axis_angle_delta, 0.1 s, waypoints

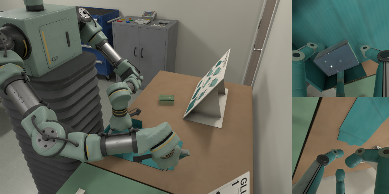R 610 -133 94, 0 50 -87, 0 87 50, 10, tips 0 0 146, 17 9 108, -17 10 109. L 380 -43 32, 0 1 -100, 100 0 0, 79, tips 0 47 147, 41 -23 146, -42 -24 146. Base. Camera 725 -655 688, -31 79 -53, 93 36 1

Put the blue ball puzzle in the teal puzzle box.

right position: 0.0 0.0 0.0; gripper: 1.0; thumb: 0.0 0.0 0.1; index: 0.0 0.0 0.1; middle: 0.0 0.0 0.0
left position: 0.0 0.0 4.1; gripper: 7.9; thumb: 0.0 0.0 -0.1; index: 0.1 0.0 0.0; middle: -0.1 -0.1 0.0
base: 0.1 0.0 0.0
